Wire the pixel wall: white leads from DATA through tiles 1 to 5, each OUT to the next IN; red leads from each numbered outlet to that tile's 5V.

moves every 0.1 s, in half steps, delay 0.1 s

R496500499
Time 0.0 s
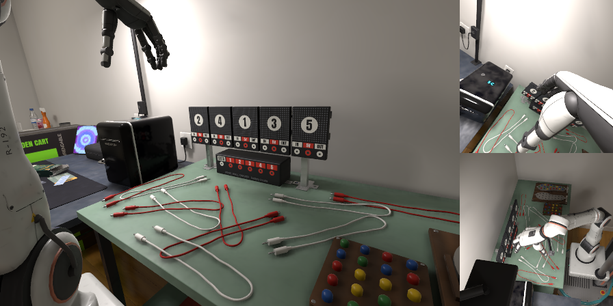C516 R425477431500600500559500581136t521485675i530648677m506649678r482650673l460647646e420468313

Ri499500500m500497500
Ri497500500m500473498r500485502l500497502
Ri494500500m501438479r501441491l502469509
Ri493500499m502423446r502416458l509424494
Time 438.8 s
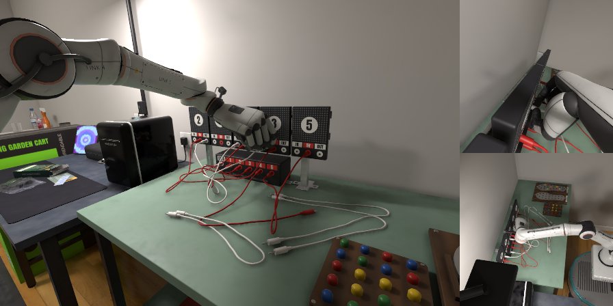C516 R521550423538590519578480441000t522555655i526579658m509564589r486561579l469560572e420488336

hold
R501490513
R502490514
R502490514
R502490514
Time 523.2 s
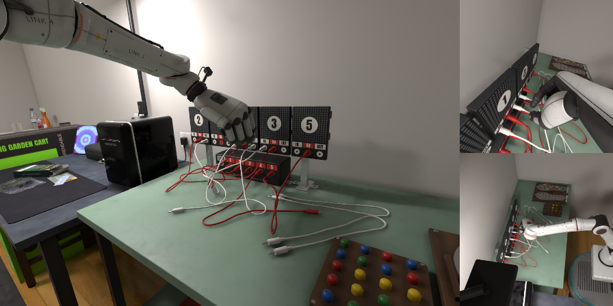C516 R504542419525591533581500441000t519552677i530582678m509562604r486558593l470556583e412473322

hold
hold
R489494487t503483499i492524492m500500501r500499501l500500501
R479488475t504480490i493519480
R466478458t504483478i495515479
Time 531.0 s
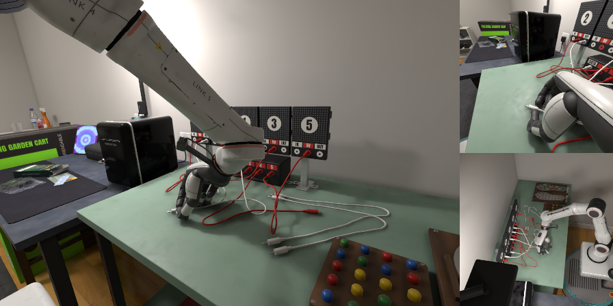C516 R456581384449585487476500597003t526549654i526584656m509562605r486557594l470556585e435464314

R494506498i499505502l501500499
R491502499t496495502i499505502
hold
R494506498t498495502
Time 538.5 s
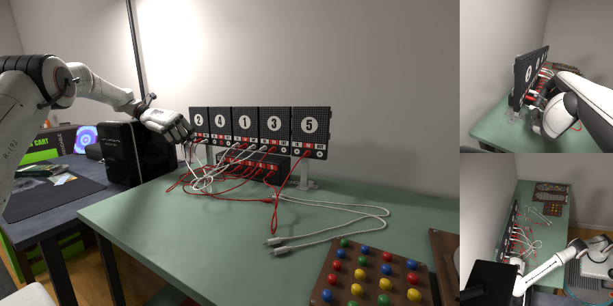C516 R452551465544586525578477442000t524553655i527578657m509564589r485561579l468560572e401493364

R503500507490510500500
R499502504
R500502503497504498500
R499500502
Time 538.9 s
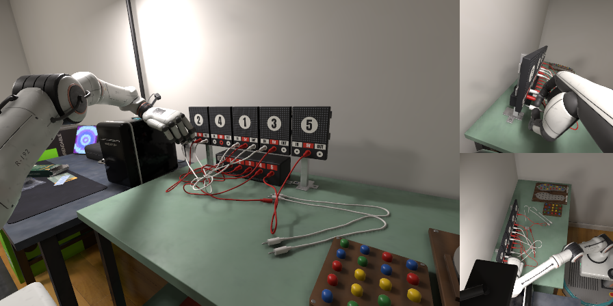C516 R453551466543588518576475439000t524553655i527578657m509564589r485561579l468560572e402502369

hold
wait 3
R496500502500500500500
R496498502502500501500
R496496502503500502500
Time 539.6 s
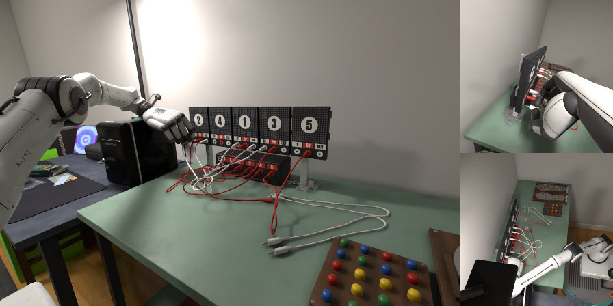C516 R453551466543589517575475439000t524553655i527578657m509564589r485561579l468560572e402502370

hold
R497498500502500501500
hold
hold
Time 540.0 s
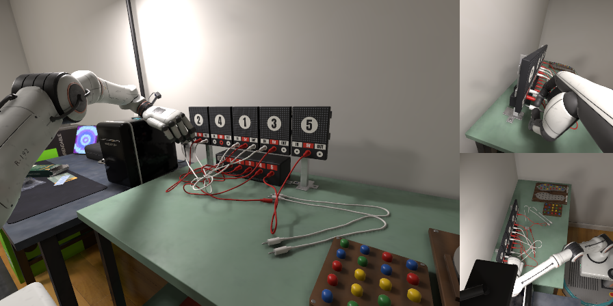C516 R452550466542589519576477439000t524553655i527578657m509564589r485561579l468560572e402501369

hold
hold
R499502504500498503500
R501502506502498504500
R503500507502500504500
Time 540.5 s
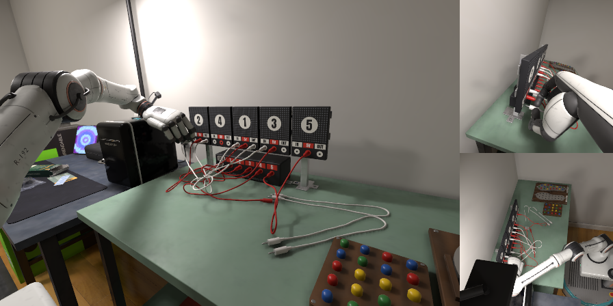C516 R453551466541589520577478439000t524553655i527578657m509564589r485561579l468560572e402500368

R501498508
R500498507
R497498505
R497498505
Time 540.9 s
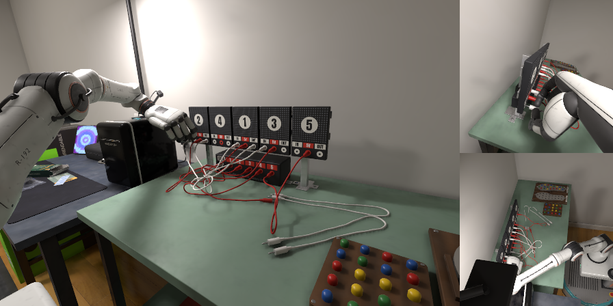C516 R453550467539590520577480439000t524553655i527578657m509564589r485561579l468560572e403501369

hold
R499500504
R499502504
hold
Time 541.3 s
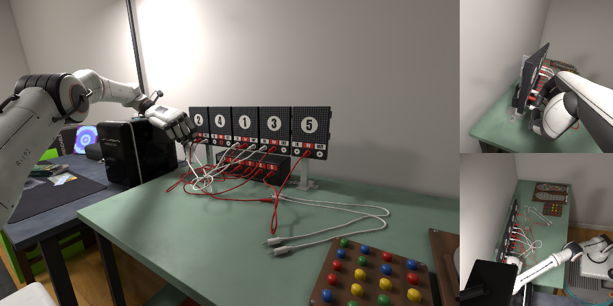C516 R453550468539590520577480439000t524553655i527578657m509564589r485561579l468560572e403501369

hold
hold
Rt501510495i501489494m500500501l501500501
Rt503517491i503483490m500500502r500500501l501499501
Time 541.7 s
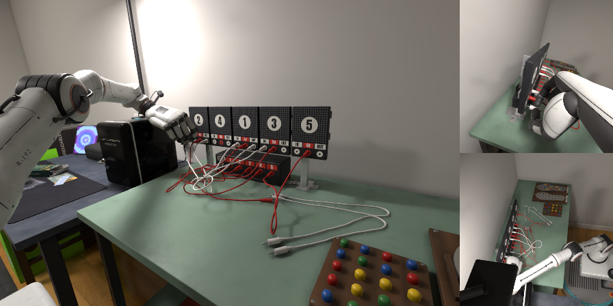C516 R454550468539590520577480439000t524553655i527578657m509564589r485561579l468560572e403502369

Rt503522488i504479487m500500501
R498500503l501500500
Ri505478486m500500499r500500499
hold
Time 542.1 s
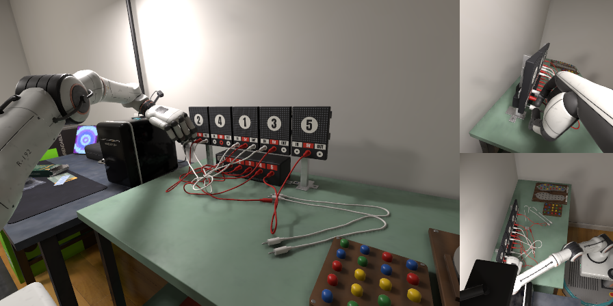C516 R454550468539590520577480439000t524553655i526578657m509564590r485561580l469559573e403502369

R499500504r500501499
hold
R499500504
R498498506
R500498507
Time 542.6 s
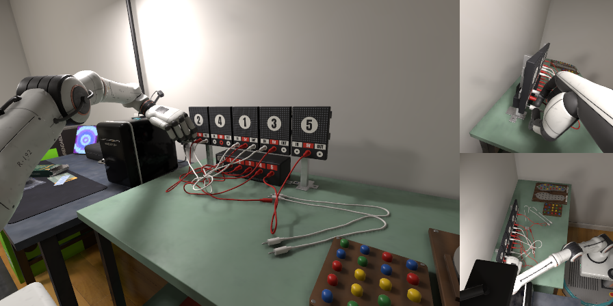C516 R454550468539590520577480439000t524553655i526578657m510564589r486561580l469559572e403502370

hold
R500500507
R500500507
hold
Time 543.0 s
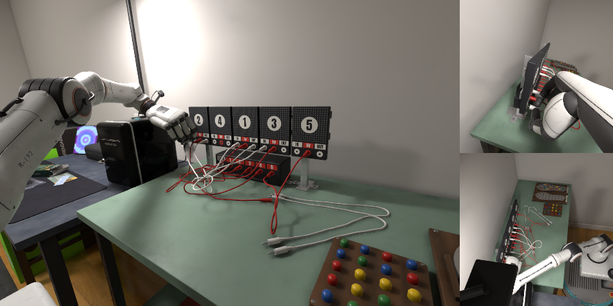C516 R454550469539590520577481439000t524553655i526578657m510564589r486561580l469559572e403504370

R501498506
hold
hold
hold
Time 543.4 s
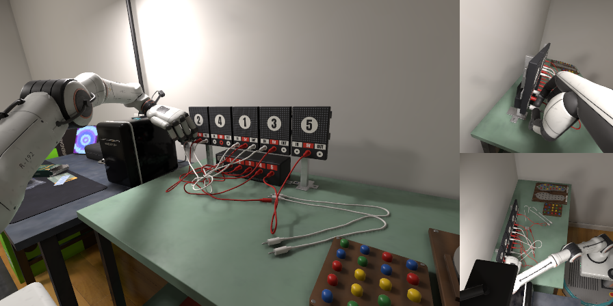C516 R455550469539590520577481439000t524553655i526578657m510564589r486561580l469559572e404504371

R498498506t504526485i506474482
R500498507t504528484i506473481
R502498511
R503496512
R505496513t504527483
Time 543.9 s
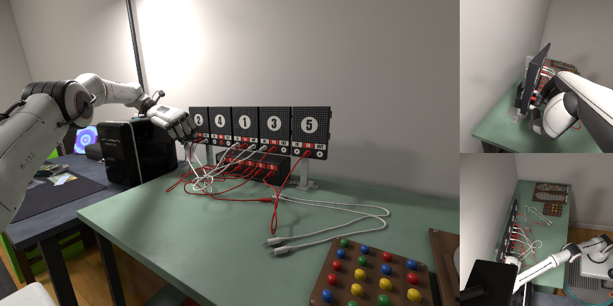C516 R455550470539590520577481439000t524554655i526578658m510564589r486561580l469559572e404505371

R504496515500498500500
R503496517
R503494517
R504494518
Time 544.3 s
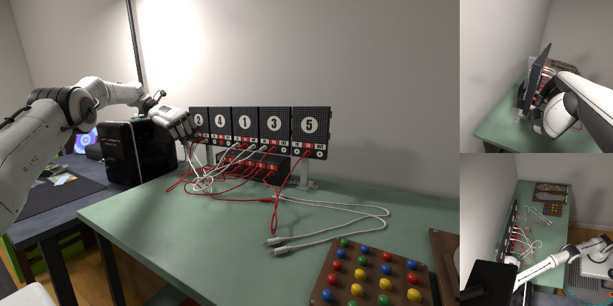C516 R455550471538590520577481439000t523554655i526579658m510564589r486561580l469559572e404508373

R504494518
hold
hold
hold
